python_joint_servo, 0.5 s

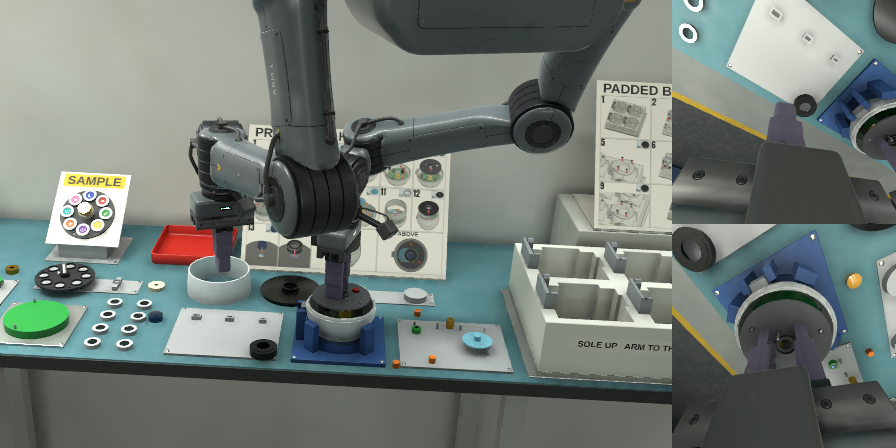R joints 20 1 -70 73 -63 -68 76, 244 80 104, 0 0 -100, 82 -58 0, 24. L joints -25 -4 11 113 -19 -87 11, 276 271 156, 0 0 -100, 6 -100 0, 0. Torso joints 690. Base. Camera -968 487 780, 87 -29 -40, -30 -95 4
right.servo_j([0.355, 0.014, -1.226, 1.280, -1.100, -1.184, 1.319])
right.gripper.move(0.024)
left.servo_j([-0.441, -0.074, 0.183, 1.971, -0.334, -1.523, 0.199])
left.gripper.move(0.000)
torso.move(0.690)
base.move(0.000, 0.000, 0.000)

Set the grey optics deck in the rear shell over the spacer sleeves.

right.servo_j([0.363, 0.016, -1.251, 1.266, -1.062, -1.172, 1.302])
right.gripper.move(0.039)
